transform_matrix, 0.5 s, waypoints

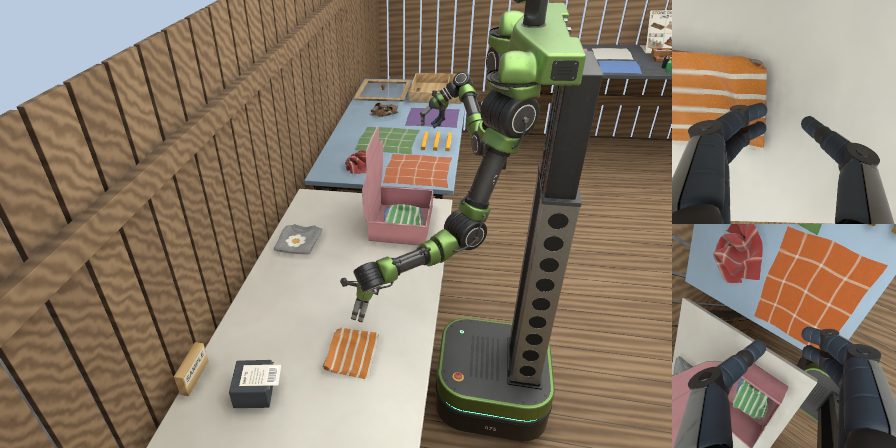R 380 -603 292, 37 -8 -92, -81 -51 -28, 40, tips 0 -29 146, 12 28 146, -12 28 147. L 489 439 76, 24 -1 -97, 0 -100 1, 38, tips 0 28 145, 12 -27 146, -12 -27 147. Base. Camera 167 1668 1299, 24 -79 -56, -97 -25 -7
right matrix: 0.451 -0.811 0.374 0.380 -0.854 -0.514 -0.084 -0.603 0.260 -0.281 -0.924 0.292; gripper: 0.040; thumb: 0.000 -0.029 0.146; index: 0.012 0.028 0.146; middle: -0.012 0.028 0.147
left matrix: 0.971 -0.005 0.239 0.489 -0.002 -1.000 -0.011 0.439 0.239 0.010 -0.971 0.076; gripper: 0.038; thumb: 0.000 0.028 0.145; index: 0.012 -0.027 0.146; middle: -0.012 -0.027 0.147
base: 0.000 0.000 0.000

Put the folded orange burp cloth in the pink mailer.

right matrix: 0.451 -0.811 0.373 0.381 -0.854 -0.514 -0.085 -0.602 0.261 -0.280 -0.924 0.292; gripper: 0.039; thumb: 0.000 -0.029 0.145
left matrix: 0.971 -0.003 0.238 0.494 -0.002 -1.000 -0.005 0.480 0.238 0.005 -0.971 0.063; thumb: 0.000 0.027 0.145
